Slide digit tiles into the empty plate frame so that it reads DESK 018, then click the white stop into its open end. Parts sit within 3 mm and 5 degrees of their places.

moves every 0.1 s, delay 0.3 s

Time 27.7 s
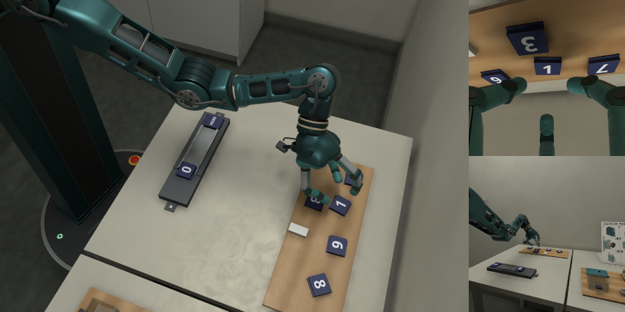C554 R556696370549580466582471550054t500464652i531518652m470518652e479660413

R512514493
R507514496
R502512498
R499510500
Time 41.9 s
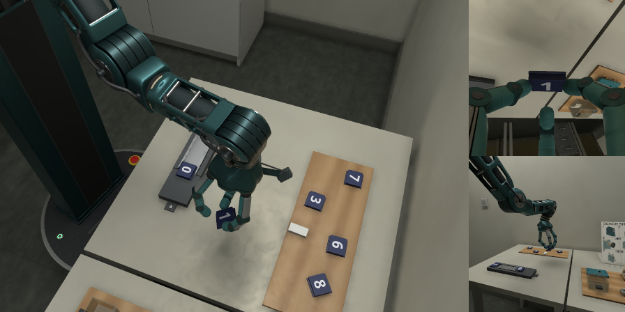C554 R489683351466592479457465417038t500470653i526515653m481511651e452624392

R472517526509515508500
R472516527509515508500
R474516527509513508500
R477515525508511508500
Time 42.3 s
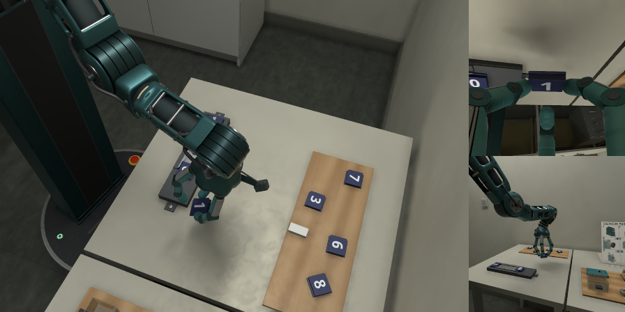C554 R477691362453588500443470424038t500470653i526515653m481511651e446629394

R482514520506509506500
R487512515504507504500
R492511510503504503500
R498511507
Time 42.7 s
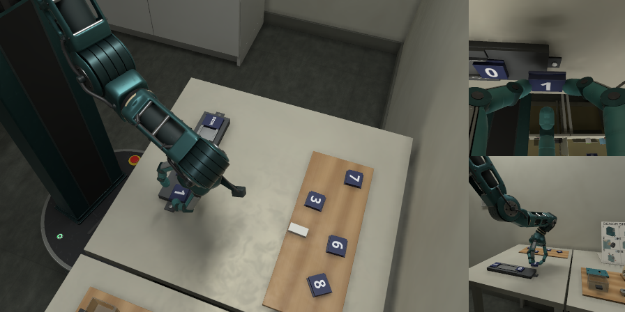C554 R467697373446582518434471431038t500470653i526515653m481511651e441632396

R502510505
R503507505
R503504507
R503502510
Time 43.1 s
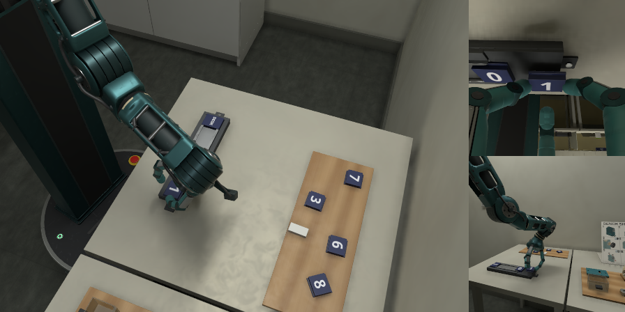C554 R465701377444580523432471433038t500470653i526515653m481511651e441633397

R504501511
R504500510
R503500508
hold
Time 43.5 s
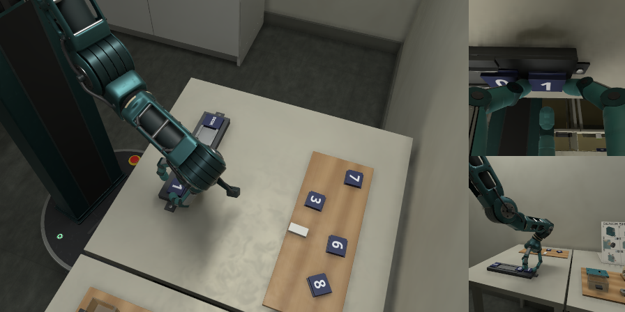C554 R467703380444580522432471433038t500470653i526515653m481511651e441633399

hold
hold
R502500504
R503500508
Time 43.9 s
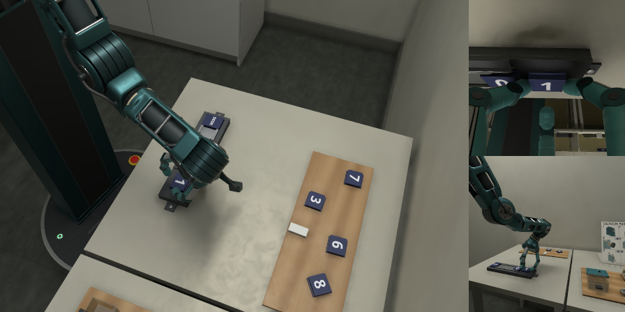C554 R468703382444580522432471432038t500470653i526515653m481511651e441634400

R502500507
hold
hold
hold
hold
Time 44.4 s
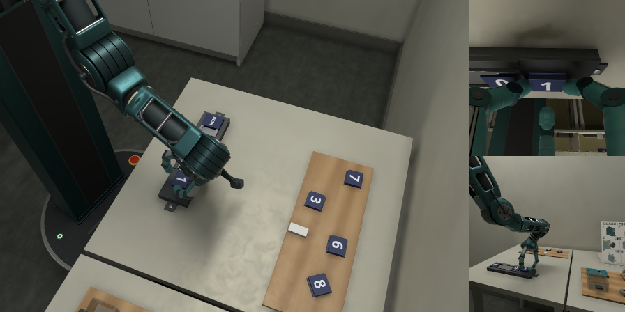C554 R468703385444580522432471433038t500470653i526515653m481511651e440635402

R500501500
R500501501
R501501503
R502501505
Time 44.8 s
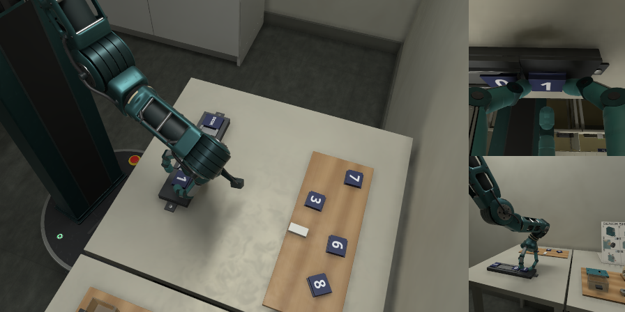C554 R468703385444580522432471433038t500470653i526515653m481511651e440635402

R502500505
R502500505
R502500505
R502500505
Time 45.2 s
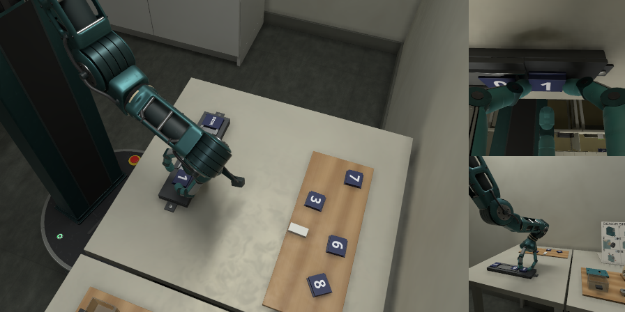C554 R469703386444580522432471433038t500470653i526515653m481511651e441635402

R502500505
R502500506
R502500506
R502500505
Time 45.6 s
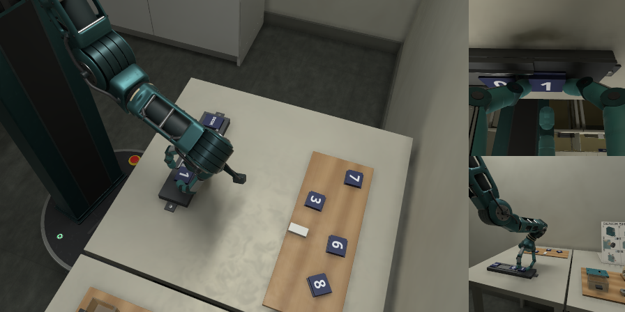C554 R470703388444580522432471433038t500470653i526515653m481511651e440635404

R502500505
R501500504
hold
hold
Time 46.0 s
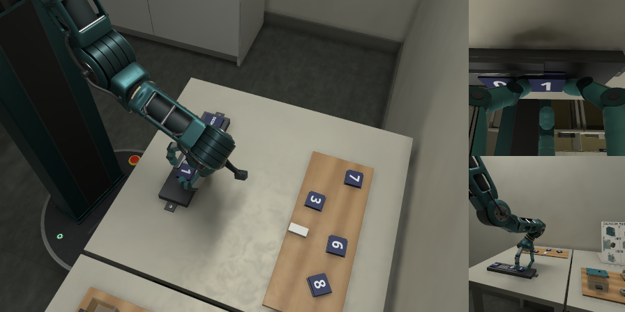C554 R471703391444580522432471433038t500470653i526515653m481511651e440636405

hold
R500500500500499500500t500502499i497498499
R500499500t500501500i499500500
Rt500499500i501501500m499501500
Rt500498500i502501500m498501500
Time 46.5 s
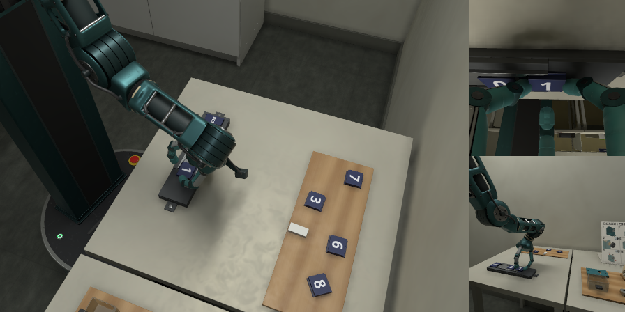C554 R471703391444580522432471432038t500470653i526515653m481511651e440636405

Rt500498500i502501500m497502500
Rt500497500i502501500m497502500
Rt500496500i503502500m492504501
Rt500497500i501501500m492504502
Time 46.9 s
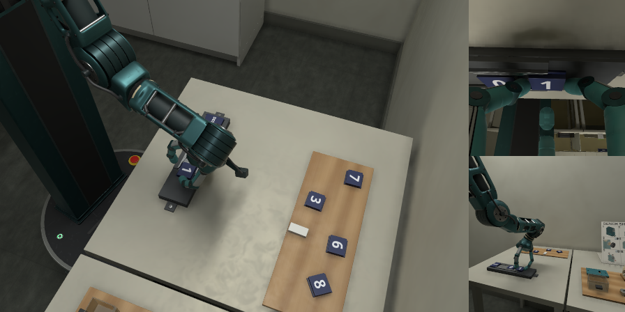C554 R471703391444580522433471432042t500468653i528516653m480512651e440636405

Rt500499500
Rm496502501
R500499500
hold
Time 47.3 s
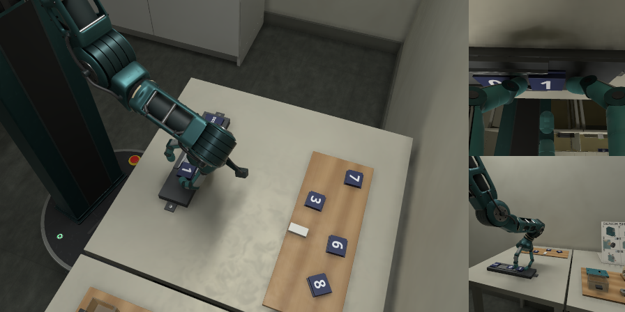C554 R471703391444580522433471432052t500465653i530517653m472516652e440636405

R500496500
R500492500
R502488498499500499500
R506483495498500498500
